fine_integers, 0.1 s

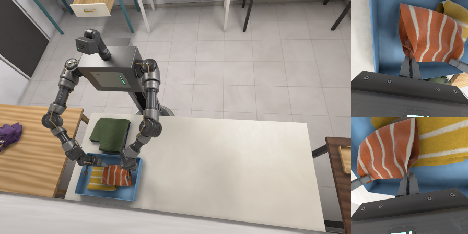R 620 -91 879, 0 35 -94, -1 -94 -35, 4. L 621 88 879, 1 -35 -94, 0 -94 35, 4. Base. Camera 828 631 2270, -41 -16 -90, -12 99 -12
62023,-9069,87947,-27837,86,-41,413,62070,8753,87926,27834,-11,103,404,0,0,0

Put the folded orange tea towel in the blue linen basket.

60998,-9086,87214,-27921,103,25,0,61054,8830,87206,27923,5,18,0,9,0,1
